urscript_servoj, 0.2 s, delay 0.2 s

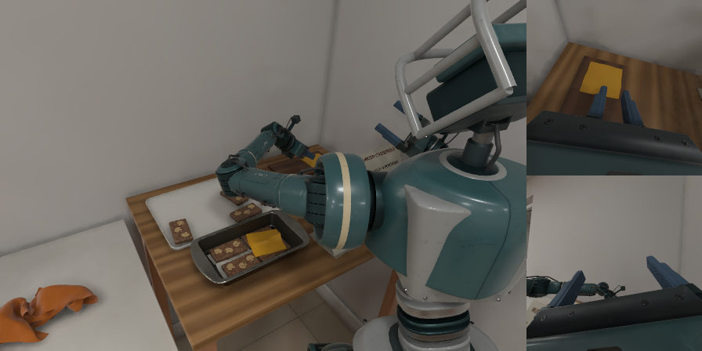R joints 13 -2 -15 130 -110 41 -56, 417 4 321, 45 77 45, 75 -60 28, 110. L joints 65 42 -65 69 -73 49 -49, 646 182 74, 43 -68 -60, -84 -54 0, 26. Torso joints 382. Base. Camera -475 356 678, 85 0 -53, 1 -100 2
servoj([0.2192, -0.0310, -0.2676, 2.2774, -1.9245, 0.7078, -0.9851]) # right
rq_move(0) # right
servoj([1.1308, 0.7358, -1.1288, 1.2122, -1.2712, 0.8546, -0.8472]) # left
rq_move(194) # left
set_torso([0.382])
set_base([0.000, 0.000, 0.0000])

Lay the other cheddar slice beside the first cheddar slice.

servoj([0.2195, -0.0305, -0.2678, 2.2772, -1.9224, 0.7078, -0.9865]) # right
servoj([1.1883, 0.5698, -1.1257, 0.9567, -1.2695, 0.8928, -0.9387]) # left
set_base([0.000, 0.000, 0.0001])
